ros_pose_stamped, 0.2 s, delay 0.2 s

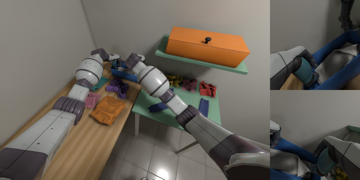R 840 -127 130, 26 -9 -96, 80 -54 27, 28, tips 22 33 153, 30 82 154, 6 82 154. L 954 52 64, 9 -14 -99, -80 58 -16, 21, tips 22 -39 152, 30 -77 154, 6 -84 154. Base. Head -7 51. Camera 156 -9 695, 62 -8 -78, -12 -99 0
right_pose: {position: {x: 0.8402, y: -0.1269, z: 0.1296}, orientation: {x: 0.872, y: 0.470, z: 0.096, w: 0.104}}
right_gripper: {position: 0.0281}
right_thumb: {thumb_x: 0.0216, thumb_y: 0.0335, thumb_z: 0.1530}
right_index: {index_x: 0.0296, index_y: 0.0818, index_z: 0.1544}
right_middle: {middle_x: 0.0060, middle_y: 0.0820, middle_z: 0.1542}
left_pose: {position: {x: 0.9536, y: 0.0517, z: 0.0635}, orientation: {x: -0.450, y: 0.889, z: -0.082, w: 0.011}}
left_gripper: {position: 0.0212}
left_thumb: {thumb_x: 0.0217, thumb_y: -0.0390, thumb_z: 0.1518}
left_index: {index_x: 0.0298, index_y: -0.0773, index_z: 0.1541}
left_middle: {middle_x: 0.0060, middle_y: -0.0838, middle_z: 0.1536}
base: {forward: 0.0000, left: 0.0000, turn_left: 0.000}
head: {pan: -0.122, tilt: 0.894}

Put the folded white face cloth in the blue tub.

right_pose: {position: {x: 0.8402, y: -0.1268, z: 0.1298}, orientation: {x: 0.872, y: 0.469, z: 0.096, w: 0.104}}
right_thumb: {thumb_x: 0.0215, thumb_y: 0.0337, thumb_z: 0.1529}
right_index: {index_x: 0.0297, index_y: 0.0826, index_z: 0.1545}
right_middle: {middle_x: 0.0059, middle_y: 0.0823, middle_z: 0.1543}
left_pose: {position: {x: 0.9572, y: 0.0572, z: 0.1061}, orientation: {x: -0.448, y: 0.887, z: -0.114, w: 0.022}}
left_gripper: {position: 0.0271}
left_thumb: {thumb_x: 0.0216, thumb_y: -0.0339, thumb_z: 0.1534}
left_index: {index_x: 0.0298, index_y: -0.0814, index_z: 0.1542}
left_middle: {middle_x: 0.0060, middle_y: -0.0822, middle_z: 0.1542}
base: {forward: -0.0001, left: -0.0002, turn_left: 0.000}
